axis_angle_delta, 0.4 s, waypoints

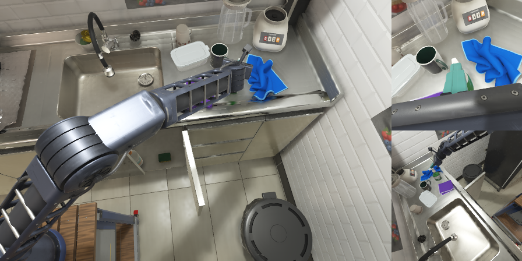R 741 -938 1071, 73 -38 -57, -46 -89 1, 0. Camera 147 -672 1788, 41 -6 -91, -14 -99 0

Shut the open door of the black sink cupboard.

position: -5.8 2.7 1.8; rotation: 0.07 0.12 0.99 4.6
